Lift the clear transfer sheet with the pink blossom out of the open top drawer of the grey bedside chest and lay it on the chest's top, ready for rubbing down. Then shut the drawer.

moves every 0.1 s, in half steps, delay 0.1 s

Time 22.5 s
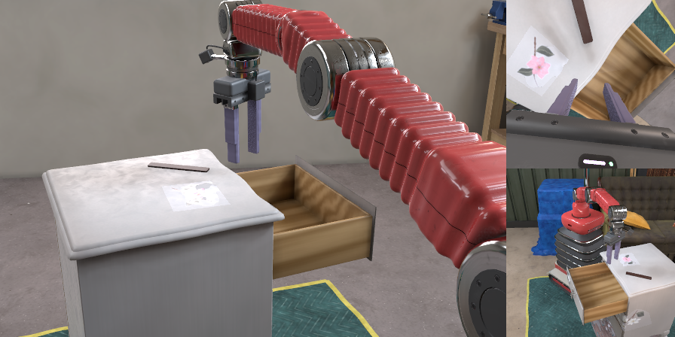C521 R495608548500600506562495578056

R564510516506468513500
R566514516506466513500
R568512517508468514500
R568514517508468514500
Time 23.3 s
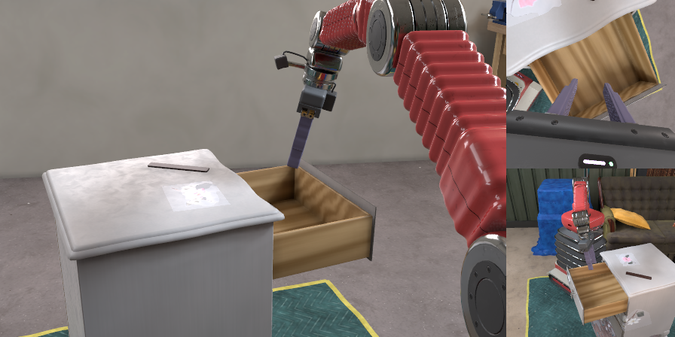C521 R524613555476597511520494598056

R566514516514468513500
R566512516514468513500
R568514517514468513500
R566512516516468511500
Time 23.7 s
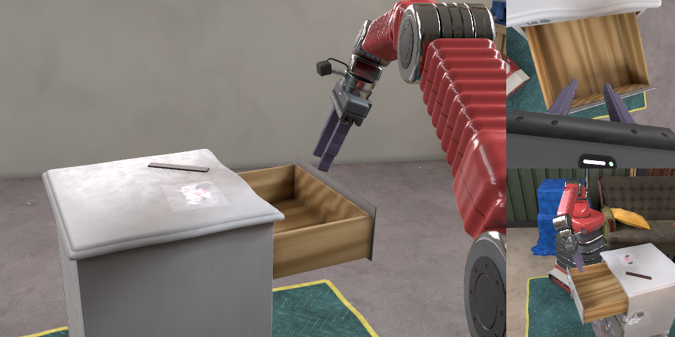C521 R538615558464593513497485599056

R566512516518470511500
R566512516518470511500
R568516517518472511500
R560534515518474511500
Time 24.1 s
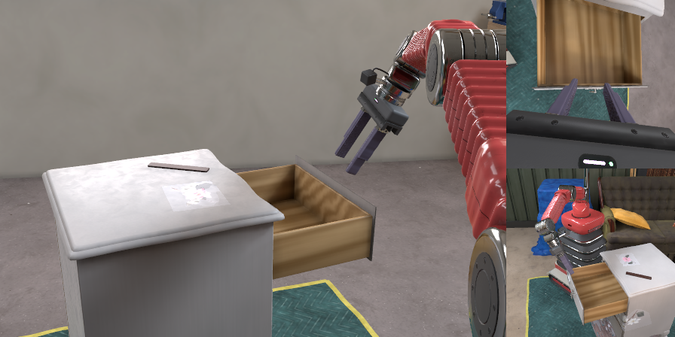C521 R553618562454587515476472593056

R553558512516478511500
R533580508509486506500
R514590503504494503500
R492576497
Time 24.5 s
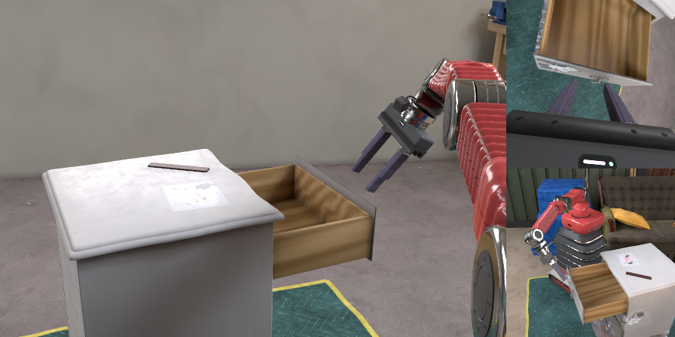C521 R562631564447583515465462586056

R479552492
R468526488
R462512483
R457502478500502498500
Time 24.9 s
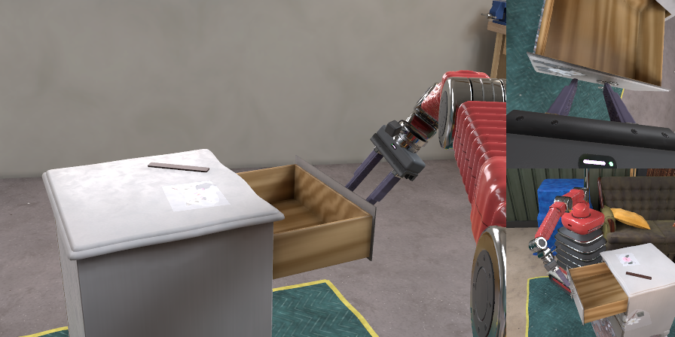C521 R558641563446583515466462586056

R451500469500504498500
R439502456500504502500
R439502446500506502500
R440502440498508502500
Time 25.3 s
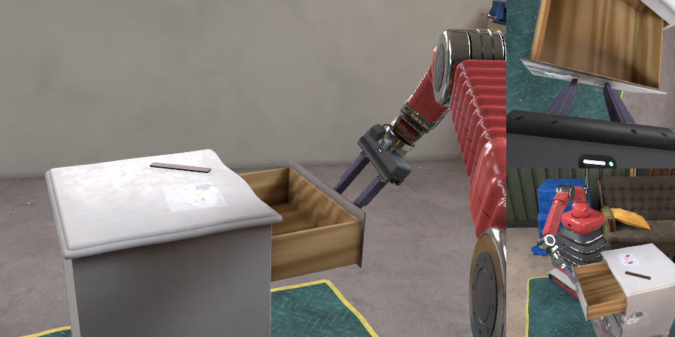C521 R548640556447583519469461587056

R442500437498510502500
R442502437498510502500
R441502436498510502500
R440502438498510502500
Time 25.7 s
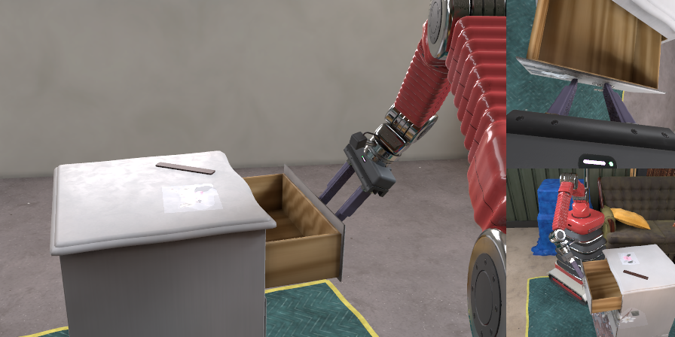C521 R538640543450583524478461589056

R437502442498510500500
R434504447498508500500
R429502452498508502500
R424502460497506504500
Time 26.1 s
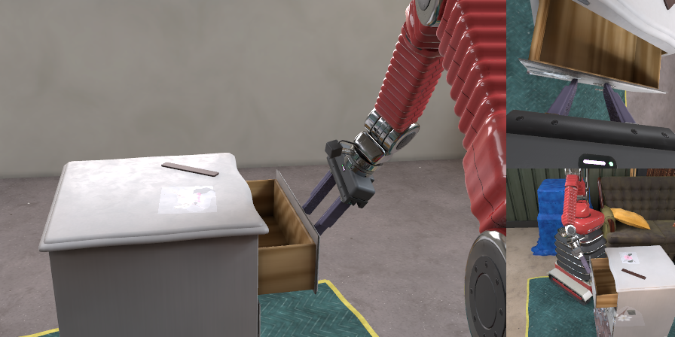C521 R526640532453583529487461591056

R420502469500504502500
R416502479500500502500
R415502486
R426502491
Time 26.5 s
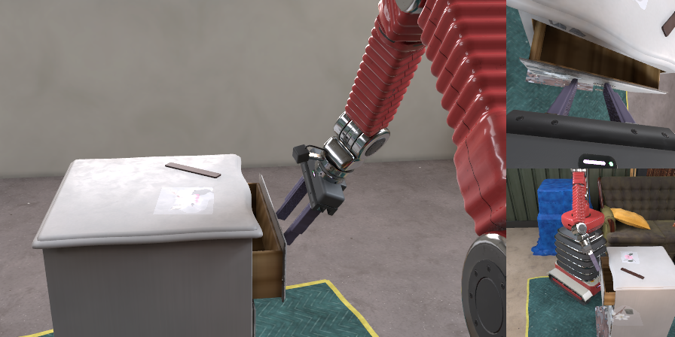C521 R513640526454583531492461592056

R442502493
R464502495
R480502498
hold
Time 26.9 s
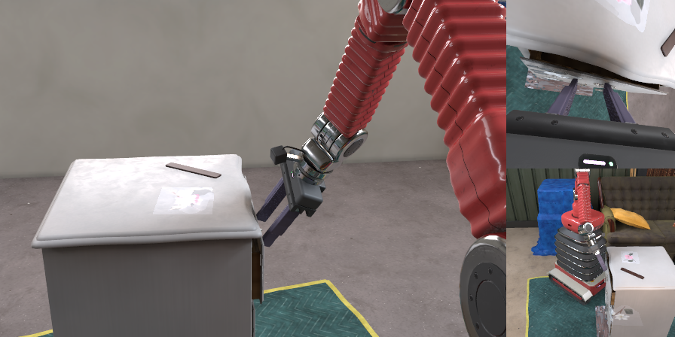C521 R503640525454583531492461592056

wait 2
R486502499
R482502499
R480504496
R482504497
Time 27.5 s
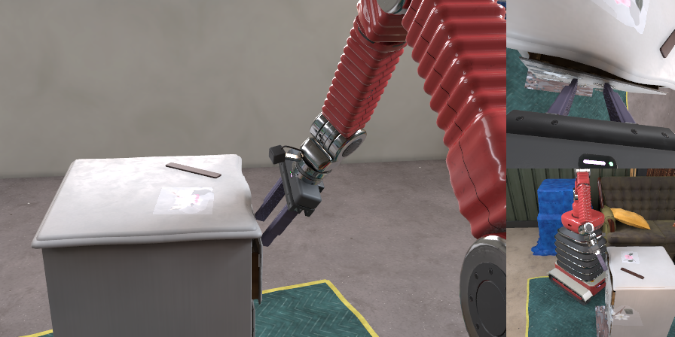C521 R502640525454583531492461592056

R484502499
R484502499
R484502499
R484502499
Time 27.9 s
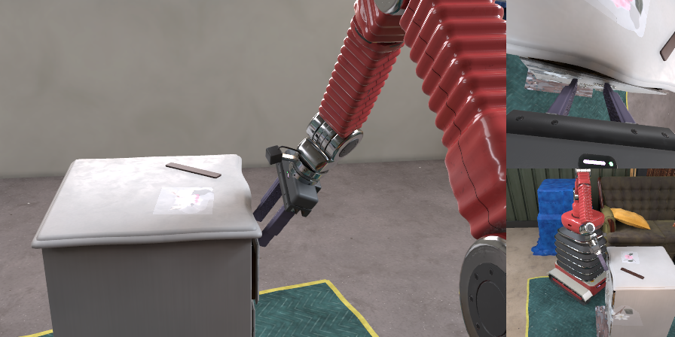C521 R501640525454583531492461592056

R484502499
R484502497
R484502497
R484502499
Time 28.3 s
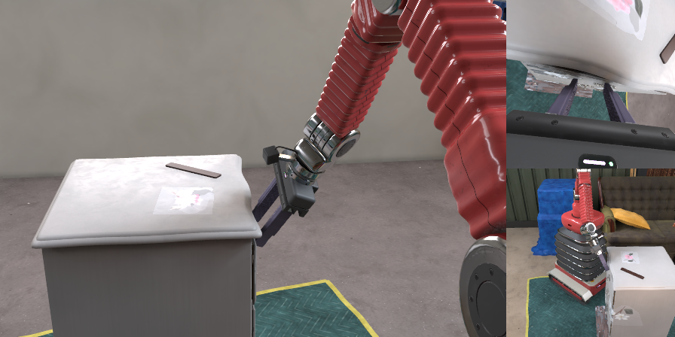C521 R500640525454583531492461592056

R484502499
R482502497
R480504496
R478504498
